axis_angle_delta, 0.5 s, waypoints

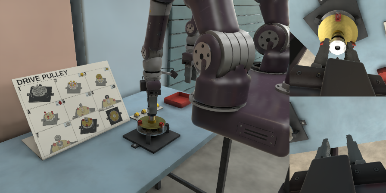R 374 -204 1037, 0 0 -100, 1 -100 0, 40. L 387 47 969, -1 -1 -100, 77 -64 0, 37. Base. Camera -162 676 1344, 64 -68 -36, -73 -68 0

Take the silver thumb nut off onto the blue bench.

right position: 0.0 0.0 0.0; rotation: -0.99 -0.10 0.00 0.1
left position: 0.0 0.2 0.3; rotation: 0.01 0.01 1.00 66.7; gripper: 0.0
base: 0.0 0.0 0.0
